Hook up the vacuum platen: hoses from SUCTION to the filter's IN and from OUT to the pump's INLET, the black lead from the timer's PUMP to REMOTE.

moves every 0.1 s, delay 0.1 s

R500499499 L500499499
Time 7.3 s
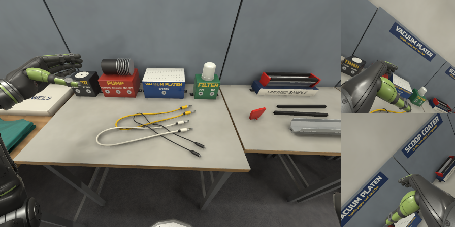C544 R539494353435520573575502566096t515488623i521606624m504606625r487607622l472604602e608533295 L436545339589520541537521409096t515512623i521394624m504394625r487393622l472396602e402610264

R500497499 L500497499
R500491498e500492500 L500491499e500492500
R500483498e501484500 L500483499e501484499
R500476498e500478500 L500477498e500478500
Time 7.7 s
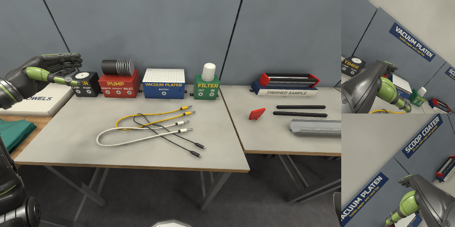C544 R538494353434520573575502566096t515488623i521606624m504606625r487607622l472604602e608534295 L436545339589520541537520409096t515512623i521394624m504394625r487393622l472396602e402610264

R500473499e498476500 L500473499e498476503
R500475499e499478500 L500475499e498477503
R500478499e500480500 L500478499e500479500
R500479499e500480500 L500479499e500480499
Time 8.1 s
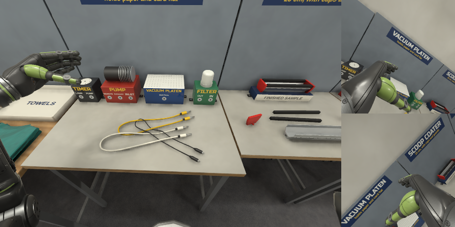C544 R538492353434520573575502566096t515488623i521606624m504606625r487607622l472604602e607533295 L436544339589520541537520409096t515512623i521394624m504394625r487393622l472396602e402609265

R501479498e500480500 L500478499e500480499
R501478498e500480500 L500478498e500479500
R500478499e500479500 L501478498e501479500
R500478499e500479500 L500478499e501479500
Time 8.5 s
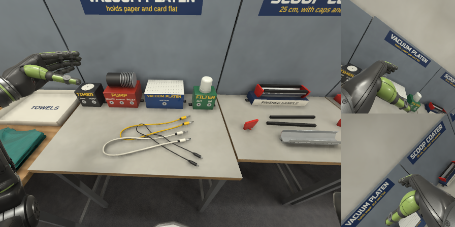C544 R539492353435520573575502566096t515488623i521606624m504606625r487607622l472604602e607534295 L436544339589520541537520409096t515512623i521394624m504394625r487393622l472396602e402609264

R500482498e501481500 L500482499e502482498
R500488498e502487499 L500489499e503488496
hold
hold
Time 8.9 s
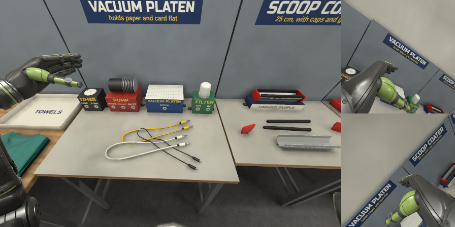C544 R539494353435520573575502566096t515488623i521606624m504606625r487607622l472604602e608534295 L436546339589520541537520409096t515512623i521394624m504394625r487393622l472396602e402610263

L500498498
hold
hold
B501500497
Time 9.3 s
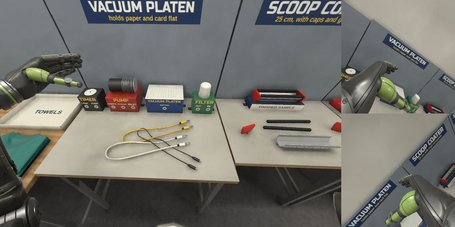C544 R539494353435520573575502566096t515488623i521606624m504606625r487607622l472604602e608533295 L436545339589520541537520409096t515512623i521394624m504394625r487393622l472396602e402610263

B504500486
B510499470
B515499453
B519498442
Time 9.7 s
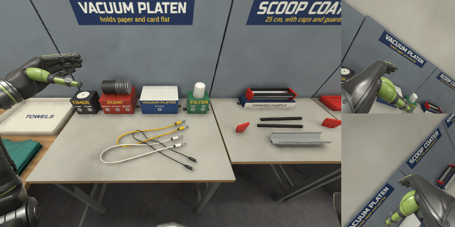C544 R538494353435519573575502566096t515488623i521606624m504606625r487607622l472604602e607533297 L436545339589520541537521409096t515512623i521394624m504394625r487393622l472396602e402610262

B520498436
B520498436
B518498443
B515498454
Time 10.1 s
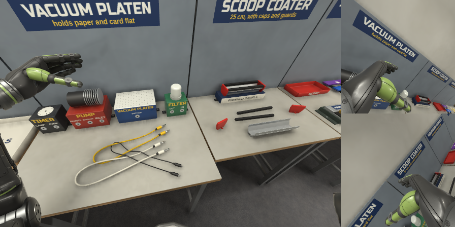C544 R539494353435520573575502566096t515488623i521606624m504606625r487607622l472604602e606533296 L436545339589520540537520409096t515512623i521394624m504394625r487393622l472396602e402610259

B509499470
B504500487
hold
hold
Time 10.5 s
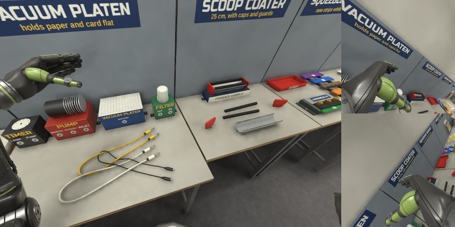C544 R539494352434520573575502566096t515488623i521606624m504606625r487607622l472604602e607533294 L436545339589520540537520409096t515512623i521394624m504394625r487393622l472396602e402610262

hold
hold
hold
hold
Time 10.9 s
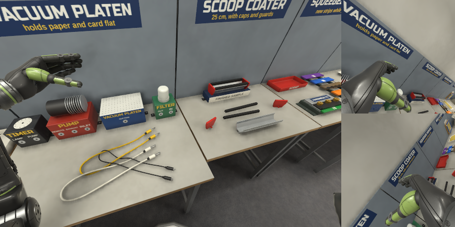C544 R539494353435520573575502566096t515488623i521606624m504606625r487607622l472604602e608533295 L436545339589520541537520409096t515512623i521394624m504394625r487393622l472396602e402610263

hold
hold
hold
L505506501499497507500t500495501i500505501m500506500r500506500l500504502
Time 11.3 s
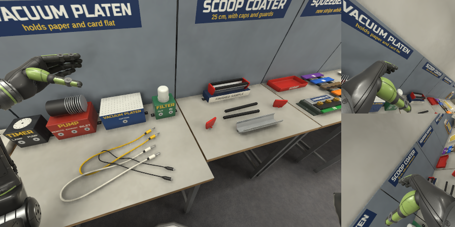C544 R538494353435520573575502566096t515488623i521606624m504606625r487607622l472604602e608533295 L436545339589520541537521409096t515512623i521394624m504394625r487393622l472396602e402610263

L510514505497494515500t500489501i500512501m500512500r500512500l500509505
L513518506496491522500t500488501i500514501m500512500r500512500l500508504
L515520506496489525500t500487500i500512500m500512500r500512500l500506503e491488506
L517522507496488527500t500488500i500511500m500512500r500512500l501508503e495488510
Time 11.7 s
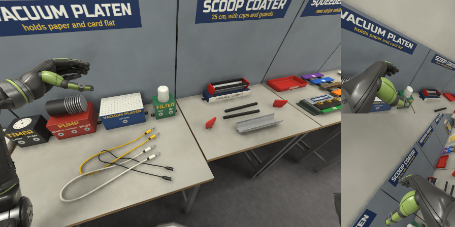C544 R539494353435520573575502566096t515488623i521606624m504606625r487607622l472604602e608533295 L440553342577543548540526412079t515501624i521408626m504405625r488405622l472404606e399607263

L517523507496488528500t500488500i500511500m500512500r500512500l501508503e498487514
L517523507496487528500t500487500i500511500m500512500r500512500l501510502e502487518
L517523507496487526500t500489500i500511500m500512500r500512500l500513500e507488521
L514519506497489521500t500490500i500512500m500512500r500512500
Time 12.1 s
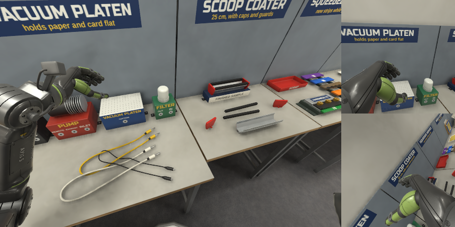C544 R539494353435520573575502566096t515488623i521606624m504606625r487607622l472604602e608533295 L446565345543571555542538418050t515486624i521421626m504420625r488420622l473415610e398602269

L512516505497491516500t500491500i500511500m500511500r500511500l499509499e504488516
L512514505497493513500t500492500i500506500m500505500r500505500l500505500e486466514
L512515505497493513500t500497500i500503500m500504500r500504500l500506500e474445514
L511522507494491513500t500497500l500505500e484442520
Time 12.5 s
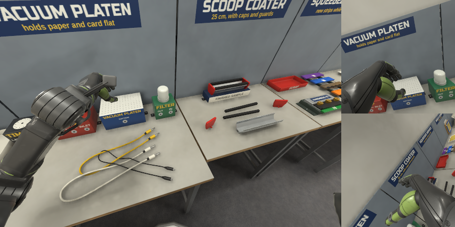C544 R539494353435520573575502566096t515488623i521606624m504606625r487607622l472604602e607533295 L450572348517581556543545422029t515475624i521432626m504432625r488431622l472426609e398593276

L514529509491490513500t500495499i500504499m500503499r500501500l500504500e505454527
L517533511488490511500t500498500i500501500m500501500e521468530
L520538512484490507500e528477529
L521544514479491501500i500498500m500499500e531482526
